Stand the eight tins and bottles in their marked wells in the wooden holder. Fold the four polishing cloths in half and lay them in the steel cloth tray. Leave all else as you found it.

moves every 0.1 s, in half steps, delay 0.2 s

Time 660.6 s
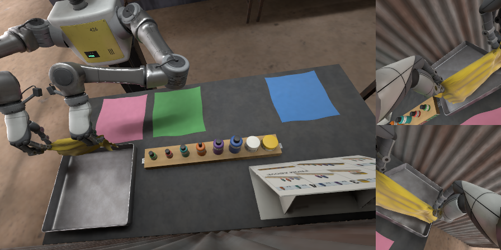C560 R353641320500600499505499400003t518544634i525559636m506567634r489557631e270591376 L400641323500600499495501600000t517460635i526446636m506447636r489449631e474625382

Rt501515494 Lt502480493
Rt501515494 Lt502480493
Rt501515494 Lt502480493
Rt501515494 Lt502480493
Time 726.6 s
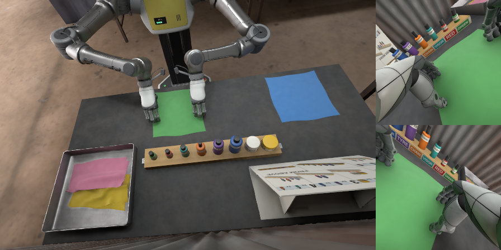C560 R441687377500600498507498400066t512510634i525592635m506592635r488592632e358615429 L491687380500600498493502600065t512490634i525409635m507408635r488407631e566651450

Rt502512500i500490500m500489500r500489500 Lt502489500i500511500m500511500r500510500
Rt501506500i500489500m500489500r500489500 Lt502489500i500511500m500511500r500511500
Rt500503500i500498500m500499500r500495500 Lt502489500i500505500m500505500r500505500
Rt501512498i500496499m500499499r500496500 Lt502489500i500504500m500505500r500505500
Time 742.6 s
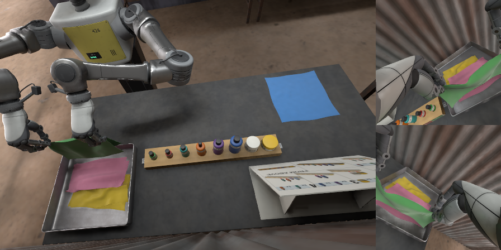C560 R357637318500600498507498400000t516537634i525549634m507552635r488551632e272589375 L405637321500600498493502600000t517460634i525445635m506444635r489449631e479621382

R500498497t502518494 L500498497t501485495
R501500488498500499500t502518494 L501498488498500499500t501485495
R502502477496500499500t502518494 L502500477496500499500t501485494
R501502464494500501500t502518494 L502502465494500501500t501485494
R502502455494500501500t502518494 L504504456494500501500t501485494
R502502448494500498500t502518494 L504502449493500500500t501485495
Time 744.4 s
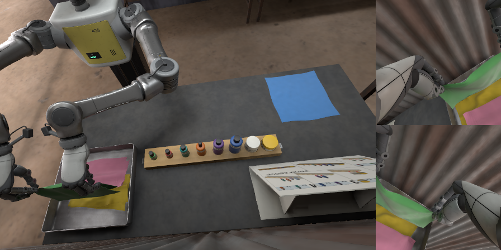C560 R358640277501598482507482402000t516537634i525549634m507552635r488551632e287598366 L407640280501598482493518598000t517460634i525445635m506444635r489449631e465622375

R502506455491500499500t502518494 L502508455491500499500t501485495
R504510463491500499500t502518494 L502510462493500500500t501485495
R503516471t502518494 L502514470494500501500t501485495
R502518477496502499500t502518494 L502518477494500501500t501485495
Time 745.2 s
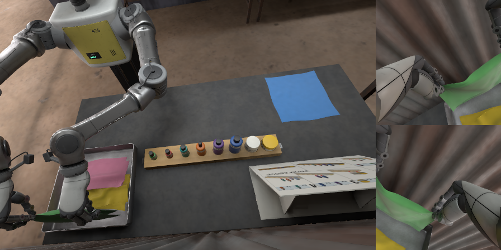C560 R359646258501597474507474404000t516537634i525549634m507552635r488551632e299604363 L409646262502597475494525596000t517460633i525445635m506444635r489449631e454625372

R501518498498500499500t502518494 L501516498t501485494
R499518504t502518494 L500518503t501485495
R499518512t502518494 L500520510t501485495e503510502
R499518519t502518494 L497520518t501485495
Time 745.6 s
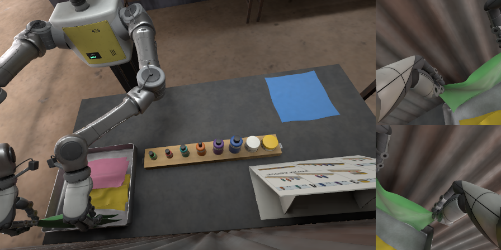C560 R359650256502596473506473404000t516537634i525549634m507552635r488551632e301607362 L409650259502596473494527596000t517460633i525445635m506444635r489449631e453628372

R499518526t502518494 L499518526t501485495
R498520530t502518494 L498520530t501485495
R499522533t502518494 L499522533t501485495
R496524534t502518494 L499524533t501485494
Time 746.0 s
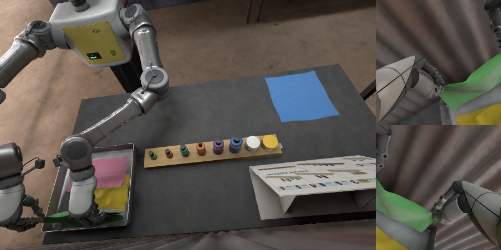C560 R359655259502596473506473404000t516537634i525549634m507552635r488551632e298609362 L408655262502596473494527596000t517460633i525445635m506444635r489449631e456630373

R498524535t502518494 L499524533t501485494
R498524535t502518494 L497524532t501485495
R498524535503500500500t502518494 L499524533503500500500t501485495
R498524535t502518494 L499526533504500501500t501485495
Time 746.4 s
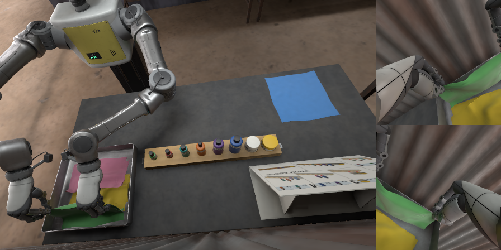C560 R359660264502596472506472404000t516537634i525549634m507552635r488551632e292609363 L408660268502596472494528596000t517460633i525445635m506444635r489449631e462636375

R499526533504500501500t502518494 L497526532t501485495
R499528533t502518494 L497526532504500501500t501485495
R498526530504500501500t502518494 L499528533504500501500t501485495
R498526530504500501500t502518494 L498526530504500501500t501485494e510512507
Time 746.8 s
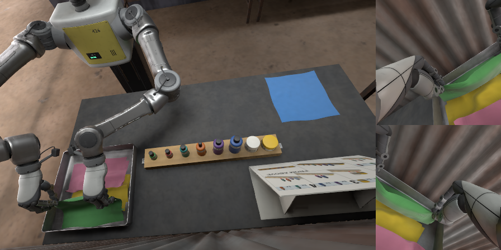C560 R358666272502597474506474404000t516537634i525549634m507552635r488551632e287611364 L407666275502597474494526596000t517460633i525445635m506444635r489449631e465640378

R498526530506500502500t502518494 L499526529504500501500t501485494
R498524528506500502500t502518494 L498524528506500499500t501485495
R499522526506500499500t502518494 L498522528506500499500t501485495
R499522526506500499500t502518494 L497520525504500501500t501485495
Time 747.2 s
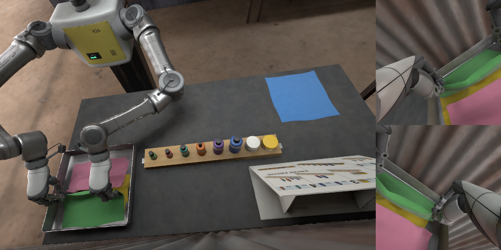C560 R358672279501597477506477403000t516537634i525549634m507552635r488551632e285612365 L407672282501597477493523597000t517460633i525445635m506444635r489449631e469643380

R499520526504500501500t502518494 L497520525504500501500t501485495
R497516525504500501500t502518494 L498518523504500501500t501485495
R497514522t502518494 L500514522504500501500t501485494
R497510518503500500500t502518494 L499512519t501485494
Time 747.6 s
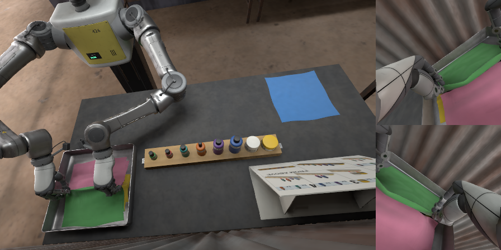C560 R358678284501598480506480402000t516537634i525549634m507552635r488551632e283614366 L407678287501598480493520598000t517460634i525445635m506444635r489449631e470647382

R501508513t502518494 L500508514t501485494
R501504508502500501500t502518494 L501504508503500500500t501485495
R501502506t502518494 Lt501485495
Rt502518494 Lt501485495
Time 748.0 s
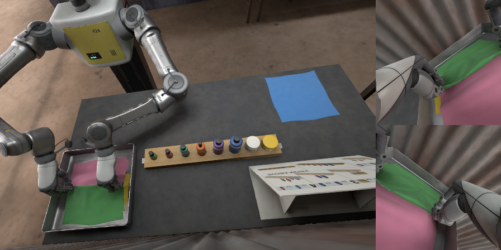C560 R357680287502598482506482402000t516537634i525549634m507552635r488551632e281615366 L406681291501598482493518598000t517460633i525445635m506444635r489449631e472649383

Rt502518494 Lt501485495
Rt502518494 Lt501485495
Rt502517495 Lt501485495
R499496504t501515495i498497498m500498498r500502500 L499498504t501488496i498507497m500504498r500498500
Rt501508498i500507501m500504499r500507500 L499496504t500495499i499500499m500499499r500493500
Rt500503500i501512502m500509500r500511500 Lt500500501i500494500m500495500r500492500
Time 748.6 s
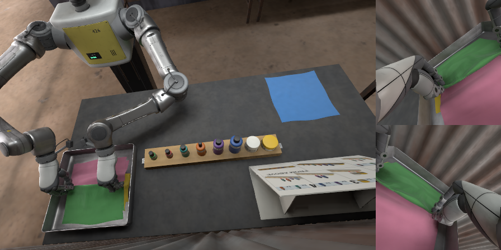C560 R357681288501599483506483402000t516537634i525549634m507552635r488551632e282615366 L407681291501599483493517598000t517460634i525445635m506444635r489449631e472648383

Ri500509500m500509500 Lt500501501i500493500m500495500r500491500
Ri500511500m500507501 Li500494500m500496500
Ri500505500m500502501r500501500 Lt500502500i500497500
Rt499497500i501505500m500503500r500503500 Lt499504500i500497500m500497500r500496500
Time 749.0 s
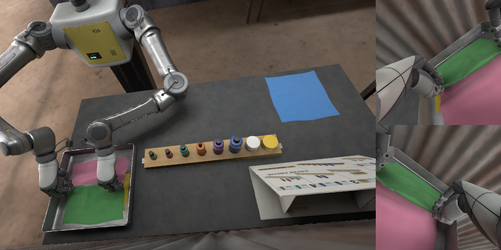C560 R357681288501599483506483402003t517540634i525557635m507560635r488561631e281615366 L406681291501599483493517598003t517459634i525440635m506440635r489441631e472648383

R499496504t500498500i501500500m500501500r500502500 L499496504497500500500t500502500i500499500m500499500r500498500
R498494506t499495500i500504500m500504500r500505500 L498494506t499504500i500496500m500496500r500496500
R500492507t500498500i500501500m500501500r500501500 L498494506t500501500i500499500m500498500r500499500
R500492507t499496500i500504500m500504500r500504500 L498494506t499504500i500496500m500495500r500496500
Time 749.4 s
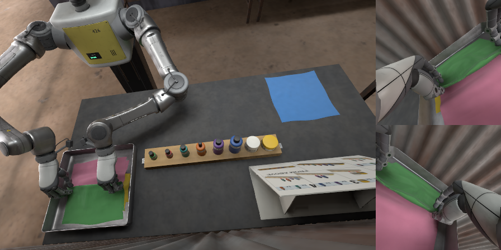C560 R357681288501599483506483402010t516538634i525564635m507564635r488564631e281615366 L406681291501598482493518598010t516463634i525436635m507436635r489436631e472649383

R498494506t500499500i500501500m500501500r500501500 L500492507502500501500t500502500i500499500m500499500r500498500
R500492507503500500500t499496500i500504500m500505500r500504500 L500490507504500501500t499505500i500496500m500496500r500495500
R499488509506500499500t500499500i500501500m500501500r500501500 L500488510506500499500t500501500i500499500m500499500r500499500
R499482509507500500500t499496500i500504500m500504500r500504500 L500484510506500499500t499504500i500495500m500496500r500496500
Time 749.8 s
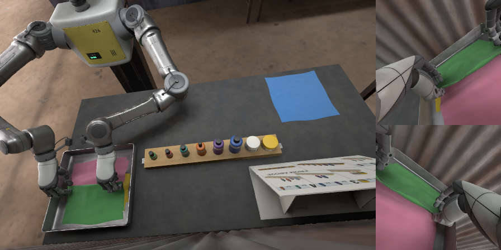C560 R357680289501599483506483402017t516534634i525567635m507567635r488568631e281614366 L406680292501598482493518598017t516466634i525433635m507432635r489432631e472648383

R500476507507498500500t500499500i500501500m500501500r500501500 L499480509507502500500t500501500i500498500m500499500r500499500e497480493
R500472507507500500500t499496500i500504500m500504500r500504500 L500474507507500500500t499504500i500495500m500496500r500496500e497472491
R500472507507500500500t500499500i500501500m500501500r500501500 L500470507507500500500t500501500i500499500m500499500r500499500e494478491
R499472512506500502500t499496500i500504500m500504500r500504500 L498470510507500500500t499504500i500496500m500496500r500496500e495484494
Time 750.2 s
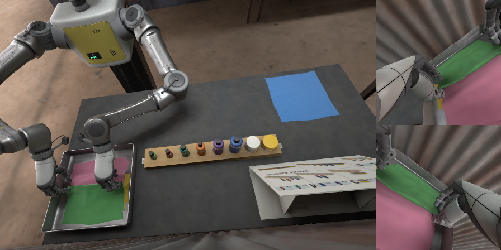C560 R357676291501599488507488401023t515531634i525570635m507570635r488571632e280612367 L406677294501599487494513599024t515469634i525429635m507429635r489429631e473645382

R499470516506500502500t500499500i500501500m500501500r500501500 L499470516506500502500t500501500i500499500m500499500r500499500e497480493
R499468526506500502500t499496500i500504500m500504500r500504500 L499468526506500502500t499504500i500496500m500496500r500496500e504482498
R500468534506500499500t500499500i500501500m500501500r500501500 L499468533506500499500t500501500i500499500m500499500r500499500
R497470539506500499500t499496500i500504500m500504500r500504500 L497468539506500499500t499504500i500496500m500496500r500496500
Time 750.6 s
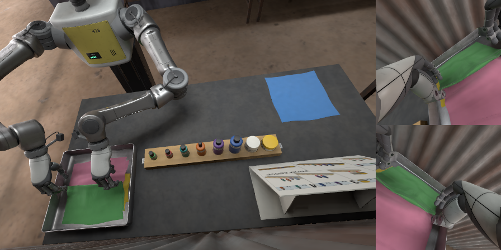C560 R357671293500600492507492401029t515528634i525573635m507573635r488574632e280608367 L406671296500600492494508599030t515472634i525426635m507426635r488426631e473641381

R496470541504500501500t500499500i500501500m500501500r500501500 L497470539504500501500t500501500i500499500m500499500r500499500
R497472542504500501500t499496500i500504500m500504500r500504500 L497472542504500501500t499504500i500496500m500496500r500496500
R498476545504500501500t500499500i500501500m500501500r501500500 L498478545504500501500t500501500i500500501m500499500r500499500
R497484549t499496500i500504500m500504500r500503500 L497484549t499504500i500497500m500496500r500496500
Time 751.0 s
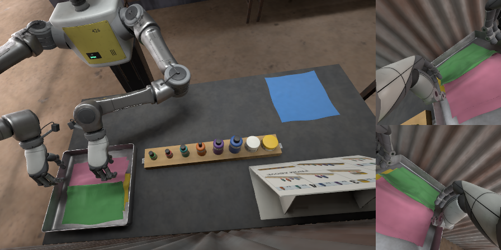C560 R356664301501600496507496400035t514525634i525576635m507577635r488577632e277604369 L405664304500600495493505600036t514475634i525423635m507423635r488422631e475638382

R497490554t500499500i500501500m499500500r500501500 L497490554503500500500t500501500i499500500m500499500r500499500
R497494557t499496500i500504500m499504500r500504500 L497494557t499504500i500496500m500496500r500496500
R497494557t500499500i500501500m500501500r500501500 L496496558t500501500i500499500m499500500r501500500e516498509
R496496555t499496500i500504500m500504500r500504500 L496496555t499504500i500496500m500497500r500497500
